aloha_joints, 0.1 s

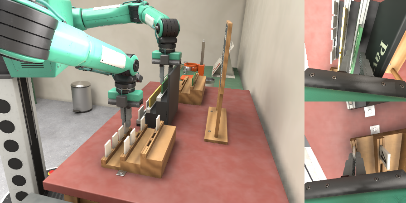R joints 100 68 -122 131 -103 71 -5, 408 -309 859, 0 0 -100, 94 -34 0, 4. L joints 99 -2 -102 78 -79 80 -32, 567 -138 962, 0 -1 -100, 94 -34 0, 20. Torso joints 614. Base. Camera 436 -1063 1223, 8 93 -35, 100 -8 2
[1.721, -0.031, -1.772, 1.353, -1.375, 1.399, -0.565, 0.18, 1.750, 1.178, -2.122, 2.293, -1.790, 1.239, -0.086, 0.04, 0.614, 0.000, 0.000, 0.000]

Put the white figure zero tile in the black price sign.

[1.728, -0.029, -1.767, 1.355, -1.371, 1.405, -0.565, 0.18, 1.748, 1.179, -2.123, 2.293, -1.791, 1.237, -0.087, 0.00, 0.614, 0.000, 0.000, 0.000]
